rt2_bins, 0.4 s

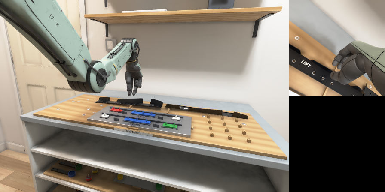R 606 423 81, -16 -15 -97, 76 61 -22, 18, tips 19 38 149, 31 75 150, 8 75 150, -14 48 80. Base. Camera 157 -350 312, 55 79 -27, 82 -57 3

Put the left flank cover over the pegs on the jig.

0 127 136 123 126 129 128 215 128 128 128 128 128 128 128 128 128 128 128 128 128 128 128
